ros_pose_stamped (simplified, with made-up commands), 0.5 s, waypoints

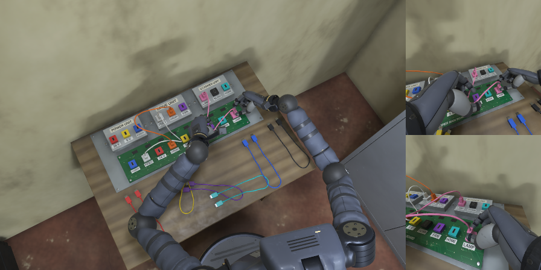R 672 -97 54, -11 64 -76, 98 20 3, 2, tips 17 35 124, 16 60 125, 7 45 63, -10 43 56, -22 42 51. L 593 33 155, 11 -54 -83, -98 -19 0, 13, tips 15 -27 125, 15 -67 126, 6 -44 74, -10 -40 66, -22 -39 60. Base. Camera 102 250 1489, 33 -12 -94, -28 -96 3
right_pose: {position: {x: 0.6718, y: -0.0969, z: 0.0537}, orientation: {x: -0.591, y: -0.729, z: -0.230, w: 0.258}}
right_gripper: {position: 0.0024}
right_thumb: {thumb_x: 0.0166, thumb_y: 0.0350, thumb_z: 0.1241}
right_index: {index_x: 0.0159, index_y: 0.0600, index_z: 0.1247}
right_middle: {middle_x: 0.0066, middle_y: 0.0447, middle_z: 0.0625}
right_ring: {ring_x: -0.0100, ring_y: 0.0431, ring_z: 0.0561}
right_little: {little_x: -0.0219, little_y: 0.0416, little_z: 0.0506}
left_pose: {position: {x: 0.5926, y: 0.0325, z: 0.1545}, orientation: {x: 0.739, y: -0.608, z: 0.223, w: 0.184}}
left_gripper: {position: 0.0132}
left_thumb: {thumb_x: 0.0153, thumb_y: -0.0271, thumb_z: 0.1246}
left_index: {index_x: 0.0149, index_y: -0.0669, index_z: 0.1256}
left_middle: {middle_x: 0.0061, middle_y: -0.0437, middle_z: 0.0741}
left_ring: {ring_x: -0.0101, ring_y: -0.0402, ring_z: 0.0659}
left_little: {little_x: -0.0215, little_y: -0.0387, little_z: 0.0596}
base: {forward: 0.0000, left: 0.0000, turn_left: 0.000}

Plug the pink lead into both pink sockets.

right_pose: {position: {x: 0.6703, y: -0.0965, z: 0.0464}, orientation: {x: -0.591, y: -0.730, z: -0.224, w: 0.259}}
right_gripper: {position: 0.0000}
right_thumb: {thumb_x: 0.0201, thumb_y: 0.0675, thumb_z: 0.1080}
right_index: {index_x: 0.0226, index_y: 0.0267, index_z: 0.1066}
right_middle: {middle_x: 0.0065, middle_y: 0.0449, middle_z: 0.0633}
right_ring: {ring_x: -0.0101, ring_y: 0.0433, ring_z: 0.0561}
right_little: {little_x: -0.0215, little_y: 0.0416, little_z: 0.0505}
left_pose: {position: {x: 0.5934, y: 0.0326, z: 0.1540}, orientation: {x: 0.739, y: -0.608, z: 0.223, w: 0.184}}
left_gripper: {position: 0.0131}
left_thumb: {thumb_x: 0.0152, thumb_y: -0.0270, thumb_z: 0.1248}
left_index: {index_x: 0.0146, index_y: -0.0665, index_z: 0.1255}
left_middle: {middle_x: 0.0060, middle_y: -0.0439, middle_z: 0.0743}
left_ring: {ring_x: -0.0101, ring_y: -0.0403, ring_z: 0.0657}
left_little: {little_x: -0.0218, little_y: -0.0395, little_z: 0.0590}
